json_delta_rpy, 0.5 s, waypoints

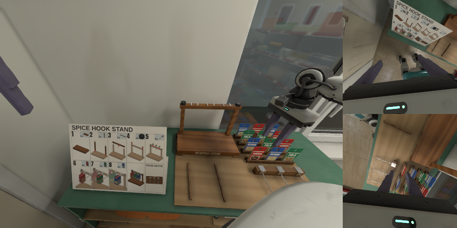R 243 -585 1002, 0 -1 -100, 94 -34 0, 44. L 414 151 1279, 0 0 -100, 0 -100 0, 128. Base. Head -30 36. Camera 145 -44 1385, 70 -41 -59, -50 -87 0

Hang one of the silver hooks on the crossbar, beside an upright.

{"right": {"position": {"x": -36.2, "y": 7.8, "z": -138.7}, "rotation": {"roll": 0.2, "pitch": 0.0, "yaw": -12.7}}, "left": {"position": {"x": 0.2, "y": -0.1, "z": -0.1}}, "base": {"forward": -0.2, "left": 0.0, "turn_left": 0.0}, "head": {"pan": 0.1, "tilt": 0.0}}
